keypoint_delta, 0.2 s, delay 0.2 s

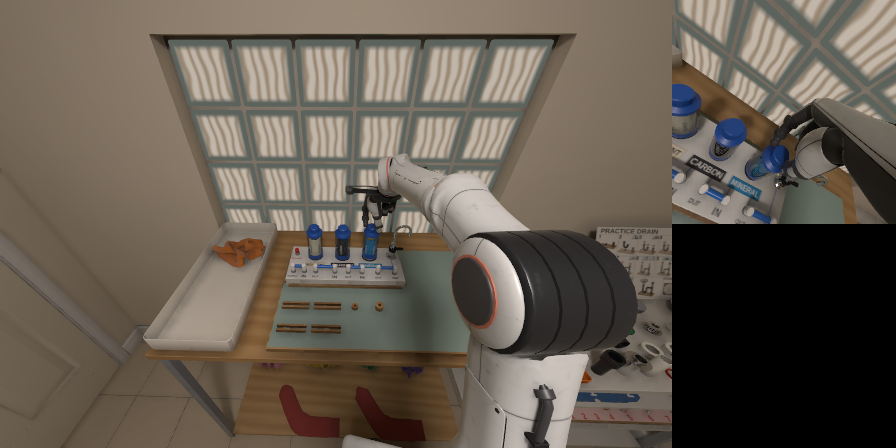R 130 494 680, 0 100 1, 2 -1 100, 4, tips -1 48 177, 43 83 178, 9 63 100, -14 58 89, -30 58 80. Base. Camera 697, 0 58 81, 100 0 0

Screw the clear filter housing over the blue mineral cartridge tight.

R500500500500500505500500496t511503499i493496498m500500500r500500499l500500500 B500500500
